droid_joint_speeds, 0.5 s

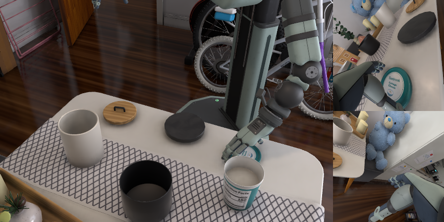R joints 128 -8 71 74 71 -6 -7, 541 73 268, 0 0 -100, 100 0 0, 81, tips 13 -10 103, 18 89 104, 3 90 105, -11 90 102. L joints 135 59 -54 85 -46 -4 -47, 327 619 14, 2 -4 -100, -99 -16 -2, 81, tips 13 25 95, 18 -104 95, 3 -104 96, -11 -105 93. Torso joints 661. Camera 754 1129 683, -28 -72 -64, -93 36 0

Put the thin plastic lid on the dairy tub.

[0.00, 0.00, 0.00, 0.00, 0.00, 0.00, 0.00, 0.00, 0.000, 0.000, 0.000, 0.000, 0.000, 0.000, 0.000, 0.000, 0.000, 0.000, 0.000, 0.000, -0.05, 0.05, 0.07, -0.04, 0.02, 0.01, -0.02, 0.00, 0.000, 0.000, 0.000, 0.000, 0.000, 0.000, 0.000, 0.000, 0.000, 0.000, 0.000, 0.000, 0.000]
